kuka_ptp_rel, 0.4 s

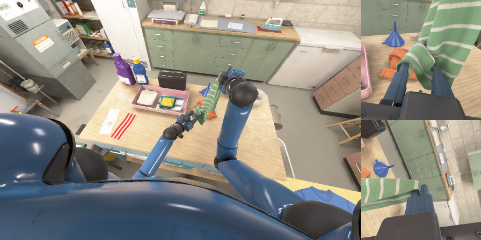R joints -18 25 136 -9 -94 -75, 594 -87 496, 91 13 -38, 40 -16 90, 2. L joints -19 -12 116 19 -31 -19, 532 17 222, 84 -47 -27, -49 -87 0, 40. Torso joints 840. Base. Camera 97 15 851, 52 11 -85, 21 -98 0

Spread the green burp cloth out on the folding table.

R: PTP_REL {A1 -0.01, A2 -0.01, A3 0.05, A4 -0.01, A5 -0.03, A6 0.00}
R: GRIP(0.3)
L: PTP_REL {A1 0.97, A2 -4.01, A3 3.41, A4 2.03, A5 0.25, A6 -2.06}
L: GRIP(43.7)
